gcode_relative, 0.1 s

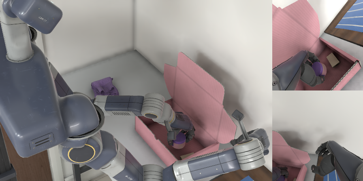R 583 -292 208, 8 68 -73, 99 -11 1, 42, tips 15 18 124, 21 75 125, 4 75 125, -12 76 122, -27 78 109. L 508 -87 61, 3 13 -99, -98 21 0, 45, tips 15 -15 124, 22 -74 125, 4 -75 126, -13 -67 122, -28 -69 109. Base. Camera -195 -910 1183, 41 65 -64, 85 -53 1

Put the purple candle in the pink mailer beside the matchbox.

T1 G91 G1 X0.0 Y0.0 Z0.0 A0.0 B0.0 C0.0 S42.1
T2 G91 G1 X0.3 Y0.4 Z-7.6 A0.2 B0.2 C0.5 S30.2
